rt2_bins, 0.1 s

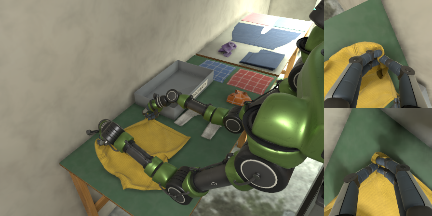R 793 -164 56, 47 0 -88, -62 -71 -33, 0, tips 0 -8 145, 12 4 146, -12 2 147. L 809 174 140, 50 0 -87, 71 -57 40, 0, tips 0 11 144, 12 0 146, -12 -1 145. Base. Camera 39 663 1004, 48 -61 -62, -80 -59 -4

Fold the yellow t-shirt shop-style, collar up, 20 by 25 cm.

0 129 128 127 129 130 128 255 128 128 128 128 128 128 128 128 128 129 128 126 128 129 128 255 128 128 128 128 128 128 128 128 128 128 128 128
